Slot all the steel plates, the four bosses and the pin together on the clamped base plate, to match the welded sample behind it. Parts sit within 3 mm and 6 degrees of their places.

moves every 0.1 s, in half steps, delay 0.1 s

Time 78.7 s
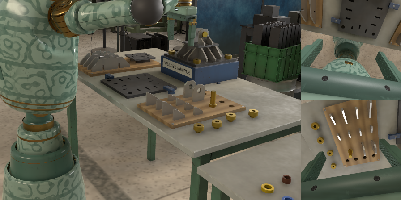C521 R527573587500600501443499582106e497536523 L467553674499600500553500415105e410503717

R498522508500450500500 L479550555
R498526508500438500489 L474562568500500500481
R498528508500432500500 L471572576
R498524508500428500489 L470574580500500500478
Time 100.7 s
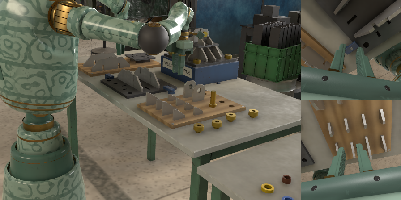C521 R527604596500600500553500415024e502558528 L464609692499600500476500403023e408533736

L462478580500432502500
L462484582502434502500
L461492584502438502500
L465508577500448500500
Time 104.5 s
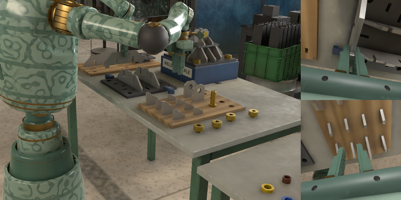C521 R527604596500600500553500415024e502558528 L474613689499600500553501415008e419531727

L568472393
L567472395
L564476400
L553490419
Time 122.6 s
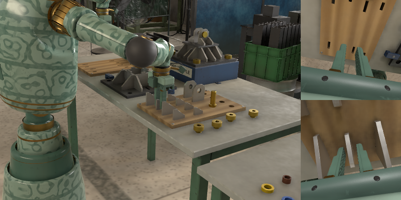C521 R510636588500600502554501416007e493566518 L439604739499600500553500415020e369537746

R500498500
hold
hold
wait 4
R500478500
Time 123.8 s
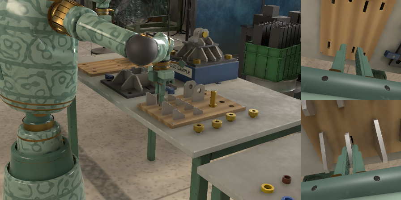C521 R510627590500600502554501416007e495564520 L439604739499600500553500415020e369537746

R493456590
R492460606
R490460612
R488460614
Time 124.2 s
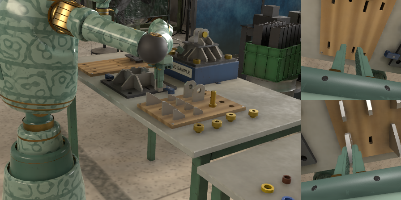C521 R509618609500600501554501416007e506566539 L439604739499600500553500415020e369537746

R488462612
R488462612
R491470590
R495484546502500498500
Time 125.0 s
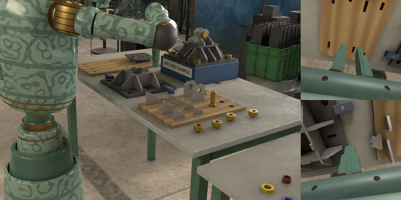C521 R506609635500600502554501416000e511563563 L439604739499600500553500415020e369537746

R499502496500496500511
R499510484500486500500
R500518469500474500523
R501526462500460500500
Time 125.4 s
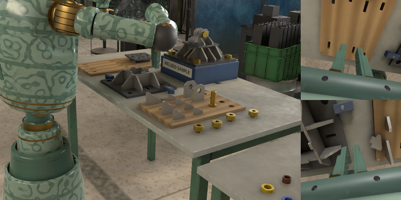C521 R506611634500600502560501420025e511565560 L439604739499600500553500415020e369537746

R502530458498448500525
R502530458498440500500
R502530458500438500512
R500528457500436500500
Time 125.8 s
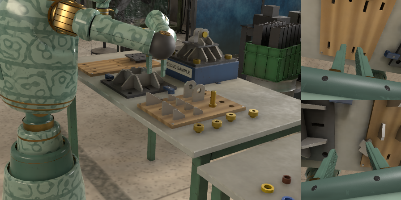C521 R507617625500600501585500448071e508571551 L439604739499600500553500415020e369537746

R500530457500438500500
R502534460500444500500
R501536465500454500500
R500536478498470500500
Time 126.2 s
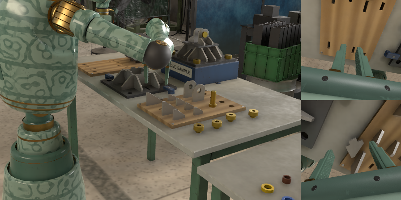C521 R507624617500600502599500488071e504576542 L439604739499600500553500415020e369537746

R500530490498486500500
R499518496500496500500
hold
R500500500500500500500
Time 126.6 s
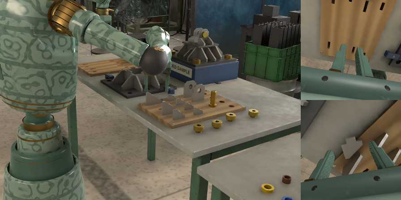C521 R507629614500600502600500498071e503579541 L439604739499600500553500415020e369537746

hold
hold
R500514500500500500489
R500528500
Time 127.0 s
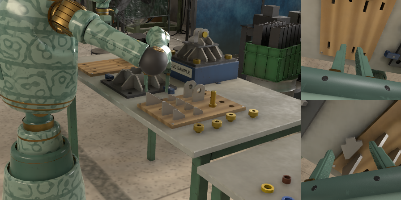C521 R507629615500600501600500498069e502579541 L439604739499600500553500415020e369537746

R500530500
R500524500
R500522500
R498520500
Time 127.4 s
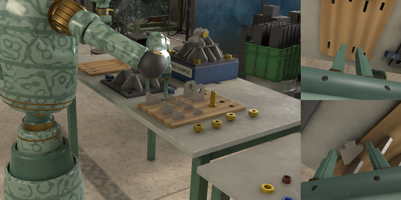C521 R508635615500600501600500498060e501582542 L439604739499600500553500415020e369537746

R500512500
hold
hold
R500498500500502500460
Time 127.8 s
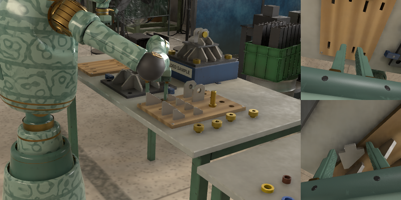C521 R508638615500600501600500498060e501583542 L439604739499600500553500415020e369537746

R500498498500502500460
R498500498500500500460
R498500500500500500490
R498500500500500500490
R500500500500500500490
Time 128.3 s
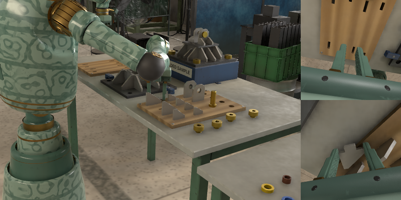C521 R508638615500600501600500497049e501583542 L439604739499600500553500415020e369537746

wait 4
R500480500 L508494491501502496500
R500460502 L515488485500504492500
R496444509500510502500 L518484481500506490500
R490442520498522508500 L518484481500506490503
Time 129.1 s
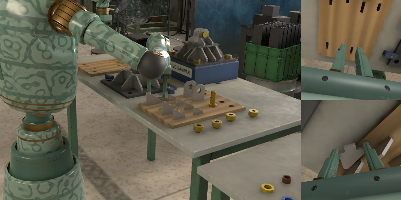C521 R508632615500600501600500497049e503580542 L441603737503600500551498414020e369536746

R485446534498534512500 L525480474499510484500
R483452546497542516500 L535476468498514477500
R482458550499548518500 L537472465499516473500
R483460546500548518500 L536472464497516473500
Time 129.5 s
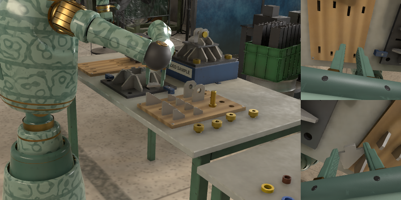C521 R504622623490600501595509471049e507573551 L447598731516599499543492410023e368537746

R484464542503548517500 L536472464495516473500
R484466542503550517500 L535472466493516472504
R484468542505548517500 L533472466492518470500
R486468540507548518500 L533472466492518470500
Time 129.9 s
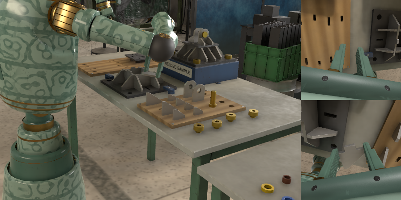C521 R501614632478597507577522439049e509570556 L455592724534594492530481406027e366539747

R486470538509548516500 L531474465489518471500
R488470538509548516500 L531472465487516471503
R488470538511548514500 L529474465487516473500
R488468538511548514500 L529474465487518473500
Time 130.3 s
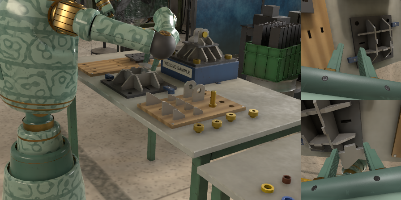C521 R499608640472593522548534419049e510569557 L462587717551583480513469406030e364541747

R490470539514548513500 L529472465485518475500
R492470539514548511500 L529472465483518474500
R492470539514548511500 L529472465482518476500e508512502
R492470539517550509500e497510495 L529470465482518476503e510510502
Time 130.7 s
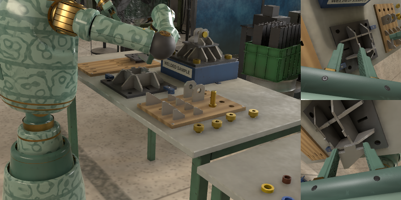C521 R497602649474588540514545411049e509569556 L469582710562570464494458409030e365544747

R495470538517548507500 L530468461480516478500e518512501
R495470538519548508500 L530468459478516479500e522520502
R496466540519548506500 L530466461478516479500e526522501
R494466540520550504500 L530468463480516480500e526524501
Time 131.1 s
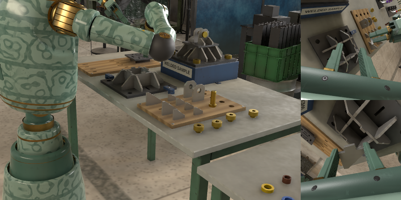C521 R496596657486580558480555419049e509570556 L475575701566553447476448418033e370548748

R496464540518550501500 L525472466483514484500e529520499
R496464540518548500500 L520478471486510489500
R498462542519548498500 L519480475487508491500
R496462544519548498500 L517484477489508492500
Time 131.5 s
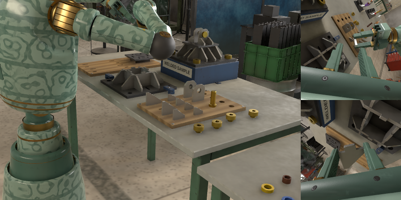C521 R495588666508572569454564439049e510570562 L481570695566539436464442427033e375551747

R495456548519548496500 L514490482493506495500
R494454550519548496500 L508500489496502497500
R494456544515540495500 L504506491496500497500
R493464533511528496500 L503506493
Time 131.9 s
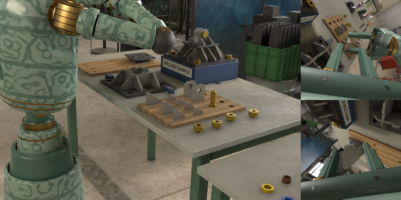C521 R494580676534562571439571466049e510567579 L484569692564534432459440432033e378554747

R497478518507514497500 L506504489498502500500
L509504487
L511506486
L511504488
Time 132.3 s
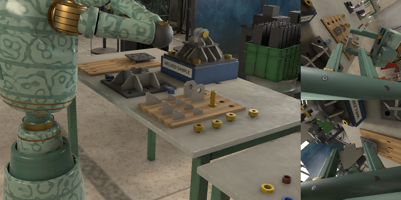C521 R494576679541559569437574475049e509565583 L485570690564533430458439433033e381555747

R498500500 L505502493
hold
hold
hold
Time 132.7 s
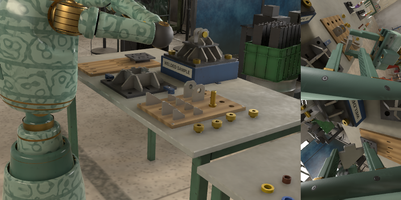C521 R494576679541559569437573475049e509565583 L486571688564533431458439433033e382555746

hold
hold
R498500498
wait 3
L505506493502500498489
L513512486505500497487
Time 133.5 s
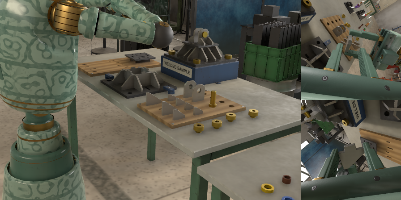C521 R493576679541559569437573475049e509566583 L486571688564533431458439433033e382555746

L520516481
L520514480
L521510476
L519508477
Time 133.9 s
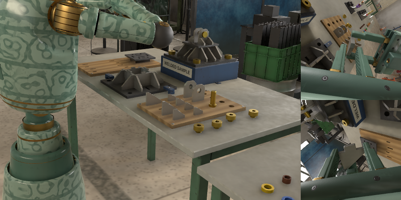C521 R494577679541559569437573475049e509566583 L491574684564533431457441432020e388556745

L518508479e521494496
L516508483
L508504489
hold
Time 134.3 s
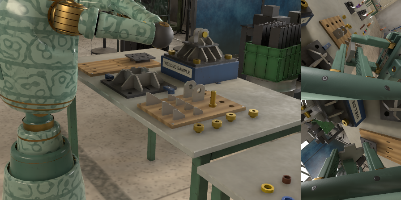C521 R494576679541559569437573475049e509566583 L494576680564533431457441432020e392556744

L498498498
hold
hold
hold
L498498500500500500480
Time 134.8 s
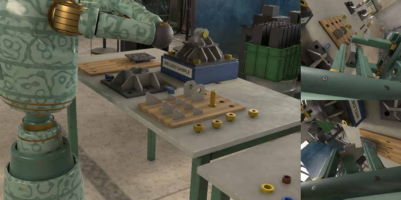C521 R494576679541559569437573475049e509566583 L495576680564533431458441431020e392556744

hold
hold
hold
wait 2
R500498500500502500512
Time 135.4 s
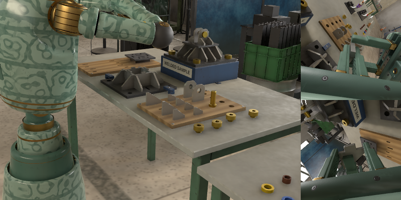C521 R493576679541559569437573475049e509566583 L494576680564533431458441431007e392556744

hold
R498500500500500500500
R498500498
R494492489
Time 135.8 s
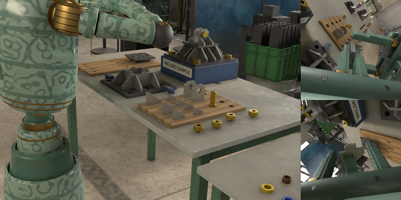C521 R493576679541559569437573475061e509565583 L494576680564534431458441431007e392556744

R485476473
R479466463
R476466465
R488472467498500502500
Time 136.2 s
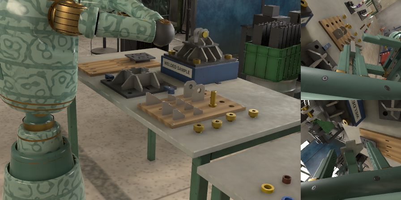C521 R490572673541559569437573475061e510561581 L494576680564534431458441431007e392556744

R504482468495500503500
R521502455491498504500
R536526432484496509500e505512423
R546542411475496513500e503514401
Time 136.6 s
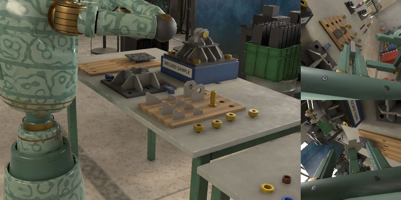C521 R492570665539563567436571471061e512559570 L494576680564533431458441431007e392556744

R553552396466494516500e494506393
R554556392462494519500
R554556388459494523500
R554556388457492522500
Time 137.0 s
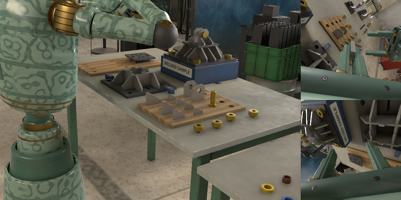C521 R503581644528582551430553453061e510560549 L494576680564534431458441431007e392556744

R555554386455492522500
R554554388457492522500
R554552388459494521500
R554550388462494519500
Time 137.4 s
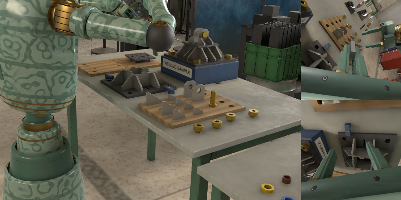C521 R515593621512596525427525437061e506558536 L494576680564534431458441431007e392556744

R551546394466494516500
R544540411475496511500
R533530435482498507500
R520518461
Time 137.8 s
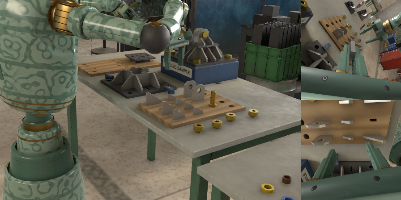C521 R526602600501600505428504431061e502558529 L494576680564534431458441431007e392556744

hold
R501500496
R500498500
hold
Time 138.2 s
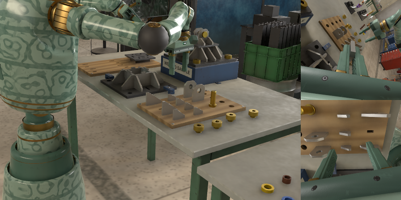C521 R527604597500600502428502431061e502558528 L494576680564534431458441431007e392556744

hold
L498482500
L500468498502502500500
L503478494506510501500
L506500489509520504500
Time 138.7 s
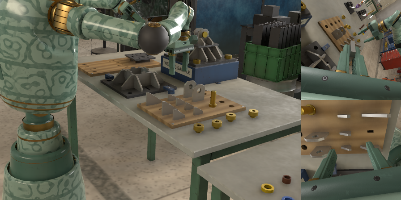C521 R527603597500600502428502431061e502558529 L495572680562535430456442432007e393553744

L507524487517536507500e553520480
L507536485525550509500e574528467
L505542487529558510500e586530456
L502542488531560508500e594524445
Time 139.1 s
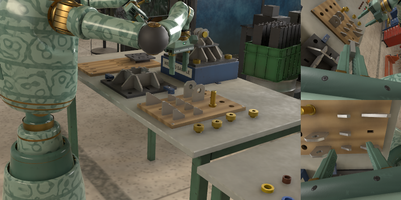C521 R527604597500600502428502431061e502558529 L496578677535550420438449441007e407558738

L500542490534562505500e594518435
L499540494535564501500e592502426
L499538496535564497500e587492421
L501538496536564493500
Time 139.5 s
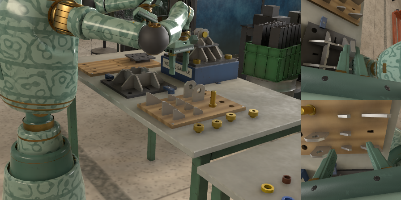C521 R527603597501600502428502431061e502558529 L496587676498568427416459465007e426560723

L502536498534562490500
L504534503533562488500
L503534505532562484500
L506534503530564481500
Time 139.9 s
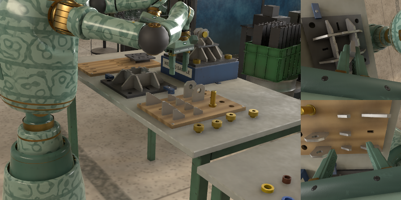C521 R527604597500600502428502431061e502558529 L497595676476583450404471499007e438555707

L507534505529564477500
L509534506527562475500
L509536506523562474500
L509536504519562473500e498522500
